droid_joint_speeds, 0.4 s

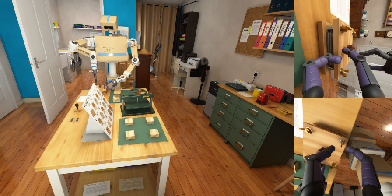R joints 87 32 -119 126 -66 -19 -6, 259 -232 918, 0 0 -100, -99 -10 0, 30, tips 0 -29 146, 0 17 147. L joints 49 2 -110 52 4 24 -129, 345 -133 867, 2 -92 -38, -1 -38 92, 0, tips 0 5 148, 0 -11 108. Torso joints 619. Base. Camera 1986 -213 1464, -85 32 -41, 33 94 5

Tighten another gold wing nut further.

[0.06, -0.04, -0.12, -0.01, 0.11, 0.00, -1.10, 0.93, 0.000, 0.024, -0.006, 0.000, -0.029, -0.010, 0.01, 0.01, 0.00, 0.02, 0.00, -0.01, 0.00, 1.00, 0.000, -0.009, -0.005, 0.000, 0.000, 0.000, -0.003, 0.000, 0.000, 0.000]
